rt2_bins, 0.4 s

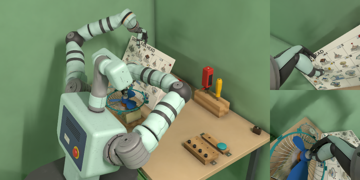R 358 239 150, 0 -1 -100, 17 99 -1, 5, tips 12 30 104, 20 49 106, 5 47 104. L 562 377 313, 0 0 -100, -94 -34 0, 28, tips 13 -11 104, 12 -68 105, 5 -37 62. Base. Camera -266 -927 1006, 43 73 -54, 85 -53 -5

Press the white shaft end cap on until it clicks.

0 127 128 125 128 128 128 234 129 128 127 128 128 128 129 129 129 128 128 128 128 128 128 165 128 128 128 128 128 128 128 128 128 128 128 128
